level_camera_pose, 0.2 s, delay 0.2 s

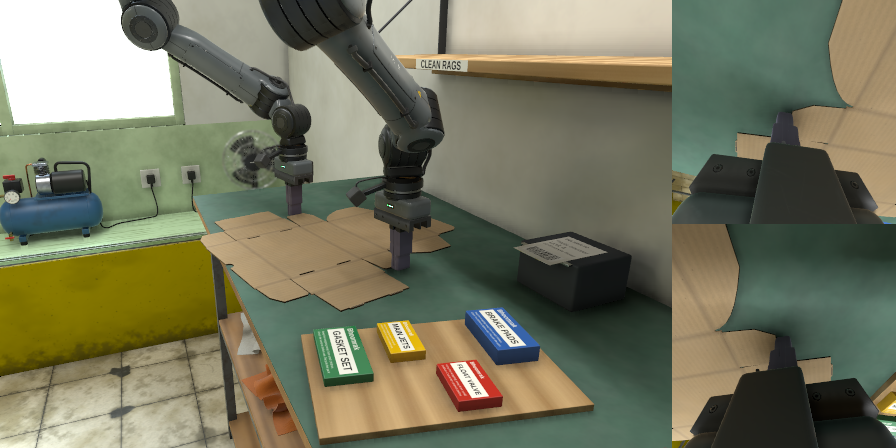R 110 362 843, 0 100 -1, 55 -1 -83, 0. L -103 362 1160, -1 100 1, 56 1 -83, 0. Base. Camera 378, 0 32 95, 100 1 0
R527590461500600499555499417000 L474591540499600501556501417000 B500500500

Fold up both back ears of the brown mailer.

R523585461500600500555500417000 L473585536500600500556500417000
